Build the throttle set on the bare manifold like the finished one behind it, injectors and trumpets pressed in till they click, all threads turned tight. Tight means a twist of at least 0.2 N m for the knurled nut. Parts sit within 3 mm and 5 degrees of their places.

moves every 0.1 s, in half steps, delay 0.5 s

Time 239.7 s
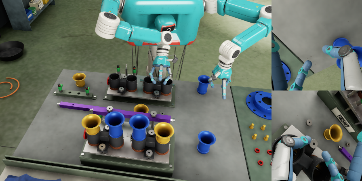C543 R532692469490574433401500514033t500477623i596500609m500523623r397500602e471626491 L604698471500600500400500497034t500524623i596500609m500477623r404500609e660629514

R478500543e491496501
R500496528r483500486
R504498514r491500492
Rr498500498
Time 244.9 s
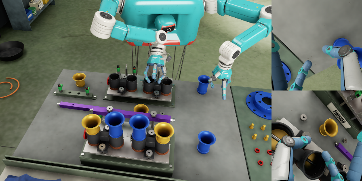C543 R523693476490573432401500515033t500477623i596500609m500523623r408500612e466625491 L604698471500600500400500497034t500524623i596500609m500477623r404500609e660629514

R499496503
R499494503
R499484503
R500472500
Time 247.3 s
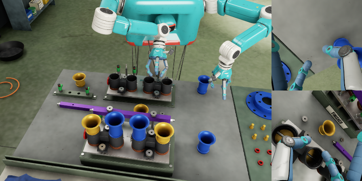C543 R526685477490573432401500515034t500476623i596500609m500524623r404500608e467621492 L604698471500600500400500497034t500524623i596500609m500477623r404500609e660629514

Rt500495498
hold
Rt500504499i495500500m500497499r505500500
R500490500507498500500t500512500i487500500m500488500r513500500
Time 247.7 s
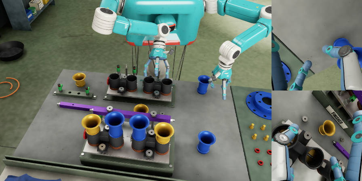C543 R526685477490573432401500515114t500436626i578500621m500563626r421500621e467621492 L604698471500600500400500497034t500524623i596500609m500477623r404500609e660629514

R500482500517496502500t500512500
R498480497522494501500t500510499i489500499m500490499r510500499
R500480493526494501500t500506500i489500500m500490500r511500500
R501480490529494502500t500505500i488500500m500489500r512500500
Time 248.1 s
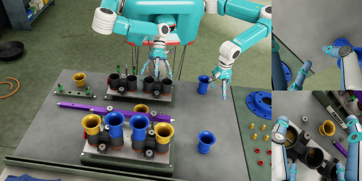C543 R526685477490573432401500515126t500428623i573500623m500572624r427500623e467621492 L604698471500600500400500497034t500524623i596500609m500477623r404500609e660629514

R500482488529494502500t500505500i488500500m500488500r512500500
R502484487528494500500t500505500i488500500m500489500r512500500
R501484486528494500500t500507500i488500500m500489500r512500500
R500486484528494500500t500508500i488500500m500488500r512500500
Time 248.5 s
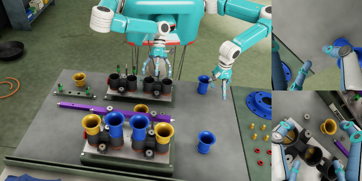C543 R526682476491581442401497511103t500442623i558500623m500559623r441500623e462618493 L604698471500600500400500497034t500524623i596500609m500477623r404500609e660629514

R503488485530494499500t500509500i488500500m500488500r512500500
R503490485530494499500t500509500i488500500m500488500r512500500
R502490483527494498500t500512500i489500500m500488500r511500500
R502494483527496498500t500512500i495500500m500494500r506500500
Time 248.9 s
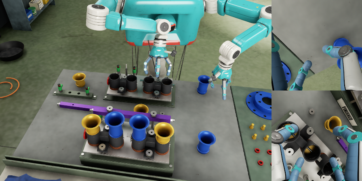C543 R526679474493592461400495506084t500448623i544500623m500545623r455500623e459617493 L604698471500600500400500497034t500524623i596500609m500477623r404500609e660629514

R500500484530496499500t500512500i496500500m500495500r504500500
R499506487530496499500t500504499i493500498m500492498r507500498
R501510490527496498500t500515494i475500489m500475489r524500489
R500514493527496498500t500503499i496500499m500496499r504500499
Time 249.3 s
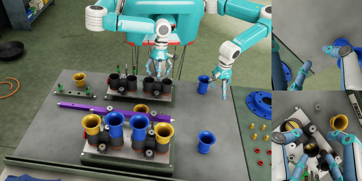C543 R526678470494598482400494500059t500459623i530500623m500532624r469500623e459619493 L604698471500600500400500497034t500524623i596500609m500477623r404500609e660629514

R500516496529496497500t500513496i486500493m500486493r514500493
R501516497529496497500t500497503i513500505m500513505r488500505
R499516498526496497500
R500518500515498498500
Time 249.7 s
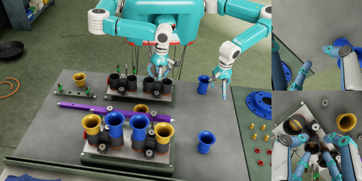C543 R527678467496600504400496496038t500471623i523500622m500523623r477500622e462624492 L604698471500600500400500497034t500524623i596500609m500477623r404500609e660629514

R499520503507498500500
R499526503503500501500m500502500
R500530500
R500536500
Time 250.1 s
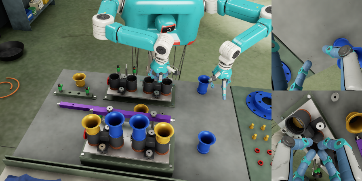C543 R527683466497597526400499492023t500479621i516500620m500516620r485500620e467629491 L604698471500600500400500497034t500524623i596500609m500477623r404500609e660629514

R499538503
R501534502
R501530502
R498524501
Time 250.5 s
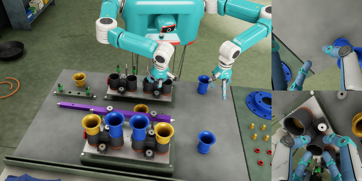C543 R527688466497595531400500492036t500475623i525500623m500525623r476500623e469633491 L604698471500600500400500497034t500524623i596500609m500477623r404500609e660629514

R498516501
hold
hold
hold
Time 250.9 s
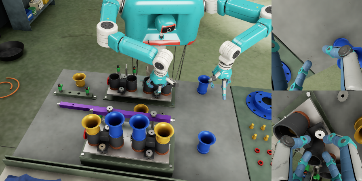C543 R527696466497595531400500492036t500475623i525500623m500525623r476500623e469638491 L604698471500600500400500497034t500524623i596500609m500477623r404500609e660629514

hold
R501510502
R502524503
R500528504
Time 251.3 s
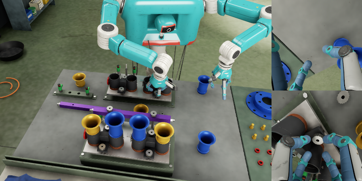C543 R527700466497595531400500492036t500475623i525500623m500525623r476500623e469639491 L604698471500600500400500497034t500524623i596500609m500477623r404500609e660629514

R499522503500498500500
R499510503500486500500
R501502502500478500500t500504500i496500500m500496500r504500500
R502500503500484500500t500510500i490500500m500490500r504500500
Rt500505500i495500500m500493500r504500500
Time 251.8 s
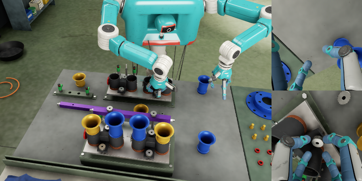C543 R527703467497595531400500492036t500475623i525500623m500525623r476500623e470642491 L604698471500600500400500497034t500524623i596500609m500477623r404500609e660629514

Rt500505500i494500500m500495500r505500500
Rt500501500i499500500m500500499r505500500
Rt500506497i490500496m500491496r508500497
R498496501498506501500t500519489i473500483m500473483r525500484
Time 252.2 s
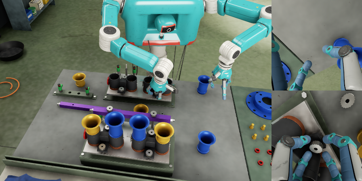C543 R527706467494595531402500481032t500477623i523500623m500523623r478500623e472642491 L604698471500600500400500497034t500524623i596500609m500477623r404500609e660629514

R498496501498532501500t500522486i468500478m500468479r530500479
R497496502499560498500t500520487i471500480m500471481r528500481
R496496500501574497500t500520488i471500481m500471481
R497496502502572499500t500521487i470500480m500470480r529500480
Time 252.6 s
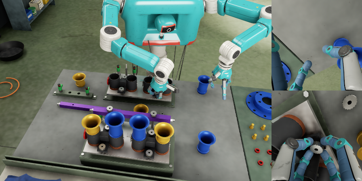C543 R527706467494595531402500480023t500482623i519500624m500519623r481500624e472642491 L604698471500600500400500497034t500524623i596500609m500477623r404500609e660629514

R498496501500554500500t500524484i466500475m500466475r533500475
R498496501500534500500t500523485i467500476m500467476r532500476
R498494501500520500500t500521487i470500479m500469479r530500479
R500494500500510500500t500522485i468500477m500468477r531500477
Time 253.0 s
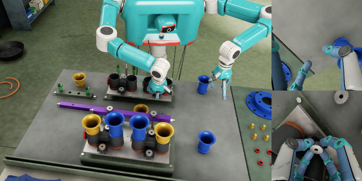C543 R527706467506595530402501518020t500484622i517500622m500517622r482500622e465643491 L604698471500600500400500497034t500524623i596500609m500477623r404500609e660629514

R500496500t500525483i465500473m500465473r534500473
Rt500528480i462500469m500462468r537500469
Rt500529478i461500466m500460465r539500466
hold
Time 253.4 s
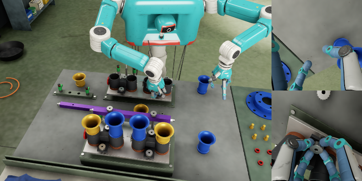C543 R527706467514595527411500546019t500484622i517500622m500517622r483500622e460643492 L604698471500600500400500497034t500524623i596500609m500477623r404500609e660629514

Rt500523485i468500477m500467476r531500477
Rt500508496i488500494m500487494r510500496
Rt500499500i501500500m500501500r497500502
Rt500498500i502500500m500502500r496500502
Rt500497500i503500500m500502500r494500502
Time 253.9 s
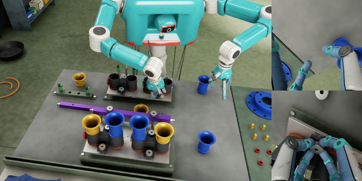C543 R527706467515595527412500547019t500484622i516500622m500517622r485500620e460643492 L604698471500600500400500497034t500524623i596500609m500477623r404500609e660629514

R501498502498498501500t500496499i504500499m500503499r493500501
Rt500495500i505500500m500505499r490500502
R500500504500498500500m500504500r490500502
R500498504500492500500i503500501r495500502
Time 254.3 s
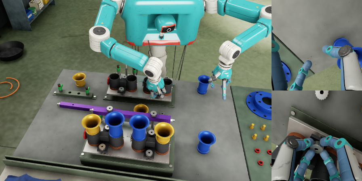C543 R527706467515595527412500547024t500482623i518500623m500519623r485500621e460643492 L604698471500600500400500497034t500524623i596500609m500477623r404500609e660629514

R501498502500462500500t500498501r498500501
R504498502500428500500
R505498504499412503500m500501500
R503498505499414503500t500504500i496500500m500496500r503500500
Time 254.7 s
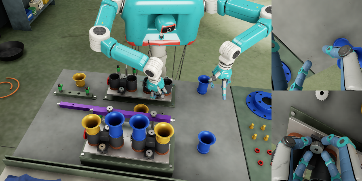C543 R527706467514595527411500546033t500477622i523500622m500523623r476500623e460643492 L604698471500600500400500497034t500524623i596500609m500477623r404500609e660629514

R500500504500448500500t500506500r504500500
R499500503500482500500i495500500m500495500
Rt500505500i495500500m500495500r505500500
Rt500505500i495500500m500495500r505500500
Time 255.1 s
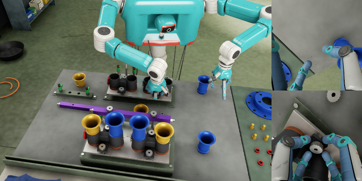C543 R527706466501595531400500503035t500475623i524500623m500524623r477500623e468643491 L604698471500600500400500497034t500524623i596500609m500477623r404500609e660629514

Rt500501500i499500500m500499500r501500500
R498496501499508498500t500514492i480500489m500480489r521500489
R498498501499534498500t500525483i465500474m500466474r535500474
R497496502500560500500t500523485i469500478m500469478r532500477
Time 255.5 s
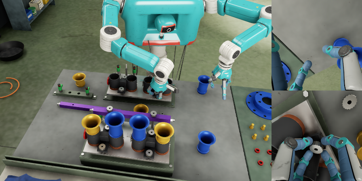C543 R527706467494595531402500480025t500481623i519500623m500519623r480500623e472642491 L604698471500600500400500497034t500524623i596500609m500477623r404500609e660629514

R497496502500572500500t500519489i475500484m500474483r528500482
R497496502500570500500t500522485i470500479m500470478r532500477
R498496501500554500500t500525482i466500474m500466473r535500472
R498496501500534500500t500528479i463500469m500463469r538500468
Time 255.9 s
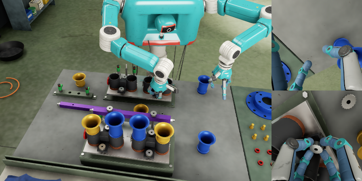C543 R527706467498595531400500491020t500484623i516500622m500517622r482500623e470643491 L604698471500600500400500497034t500524623i596500609m500477623r404500609e660629514

R498496501500520500500m500463468r538500467
R500496500500510500500t500528478i462500467m500462466r538500467
Rt500529477i462500466m500461465r536500470
Rm500461464
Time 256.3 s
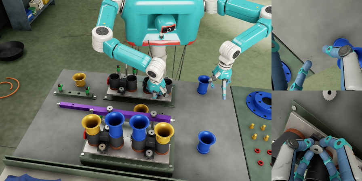C543 R527706467512595528408500538019t500484622i516500622m500517622r483500622e461643492 L604698471500600500400500497034t500524623i596500609m500477623r404500609e660629514

Rt500530477i461500465r536500469
Rm500460463
Rt500524484i468500476m500467475r530500479
Rt500509496i487500494m500487494r512500495
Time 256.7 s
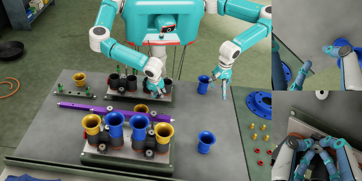C543 R527706467515595528412500547019t500484622i516500622m500517622r485500620e460643492 L604698471500600500400500497034t500524623i596500609m500477623r404500609e660629514

Rt500499500i501500500m500501500r499500500
Rt500498500i502500500m500502500r498500500
Rt500497499i503500499m500502499r497500500
R501498502498498501500t500497499i503500499m500503499r495500500
Rt500495500i505500501m500504500r492500502
Rm500504501r490500503
R499496503500492500500t500497501i504500501r493500502
R501496502500462500500r498500501
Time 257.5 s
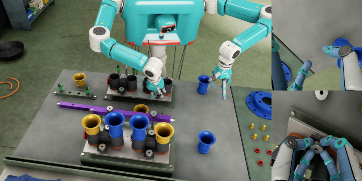C543 R527706467515595527412500547025t500482623i518500622m500520623r484500620e460643492 L604698471500600500400500497034t500524623i596500609m500477623r404500609e660629514

R504498502500428500500m500501500r499500501
R505500504500412500500t500499500
R502500503499418503500t500504500i497500500m500496500r501500501
R499500503498448501500t500505500i490500500m500495500r508500501
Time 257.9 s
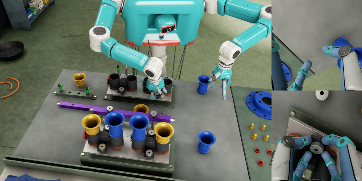C543 R527706466514595527410500544034t500477623i523500623m500524623r476500622e460643492 L604698471500600500400500497034t500524623i596500609m500477623r404500609e660629514

Rt500505500m500495500r503500501
R499498503t500505500i495500500m500495500r505500500
Rt500505500i500500499m500495500r500500499
R499498503500502500500t500506497i489500495m500491496r511500495
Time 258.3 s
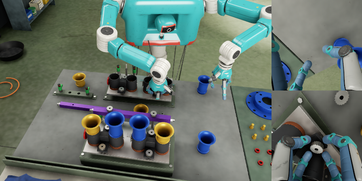C543 R527706466497595531401500488034t500476623i524500623m500524623r477500622e471643491 L604698471500600500400500497034t500524623i596500609m500477623r404500609e660629514

R499498503500508500500t500518489i471500482m500473483r529500482
R498498501500532500500t500522485i466500477m500469477r534500477
R498496501500560500500t500522486i467500477m500469478r533500477
R497496502500572500500t500524483i464500472m500466473r537500472
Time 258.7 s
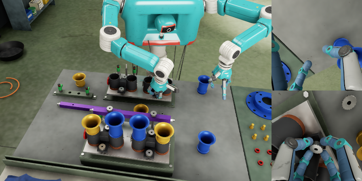C543 R527706467494595530402501480023t500482624i519500624m500519624r480500624e471642491 L604698471500600500400500497034t500524623i596500609m500477623r404500609e660629514

R497496502500572500500t500527480i461500467m500462467r540500467
R498498504500554500500t500528478i460500464m500461464e467498503
R499498503500534500500m500460463
R499498503500520500500m500461464r538500468
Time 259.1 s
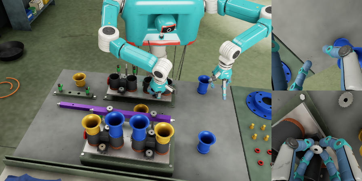C543 R527706467501595531400500504019t500484622i516500622m500517622r482500622e468643491 L604698471500600500400500497034t500524623i596500609m500477623r404500609e660629514

R501498502498512501500m500461463r538500467
hold
hold
Rt500523484i467500474m500467474r532500477
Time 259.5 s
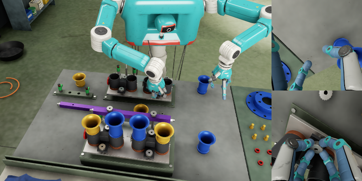C543 R527706467514595528410500543019t500484622i515500622m500516622r484500621e461643492 L604698471500600500400500497034t500524623i596500609m500477623r404500609e660628514

Rt500508496i487500494m500487494r512500495
R502498503498500501500t500499500i501500500m500501500r499500500
Rt500498500i502500500m500502500r498500500
R501498502500498500500t500497499i502500499m500502499r496500500
R501498502t500497500i503500500m500503500r495500501
Rt500495501i506500500m500505500r492500502
R501498502498492501500r491500502
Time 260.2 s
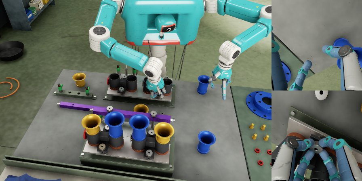C543 R526706467515595528412500547021t500483622i516500623m500517623r484500621e460643492 L604698471500600500400500497034t500524623i596500609m500477623r404500609e660628514

R501498502498462501500t500497501r495500502
R503496501498428501500
R504498502500412500500t500499500
R503500505500416500500t500504500i497500501m500496500r502500501
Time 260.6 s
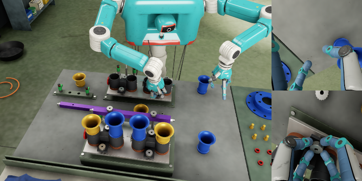C543 R527706467515595528411500546028t500480622i519500622m500521623r481500621e460643492 L604698471500600500400500497034t500524623i596500609m500477623r404500609e660628514

R500498504498448501500t500505500i491500500m500490500r504500500
R499498503t500505500i496500500m500496500r504500500
Rt500505500i495500500m500495500r505500500
Rt500505500i499500500m500499500r502500500
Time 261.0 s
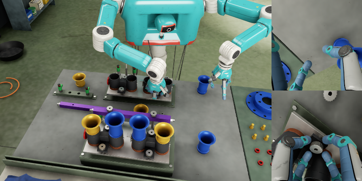C543 R527706466504595531401500512035t500476623i524500623m500524623r477500623e468642491 L604698471500600500400500497034t500524623i596500609m500477623r404500609e660628514

Rt500513493i480500489m500479489r520500489
R498498501500508500500t500525483i464500473m500463472r536500473
R498498501500540500500t500529477i460500465m500459463r540500465
R497496502500570500500t500525482i465500473m500464471r535500473
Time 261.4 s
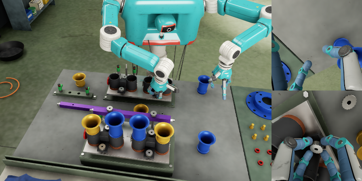C543 R527706467494595530402500480025t500481623i519500623m500519623r480500623e472642491 L604698471500600500400500497034t500524623i596500609m500477623r404500609e660628514

R497498502500566500500t500527479i464500469m500462466r534500472
R499498503500546500500
R499498503499526498500t500528479i463500468m500461465r535500471
R499498503499514498500t500529478i462500466m500460463r536500470
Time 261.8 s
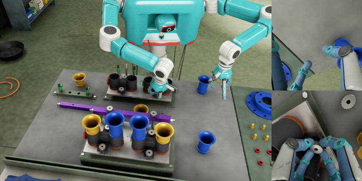C543 R527706467498595531400500493019t500484622i516500622m500516622r485500621e470642491 L604698471500600500400500497034t500524623i596500609m500477623r404500609e660628514

R501498502498506501500t500529477i462500465m500460462r537500469
hold
hold
Rt500517490i477500486m500475484r522500487
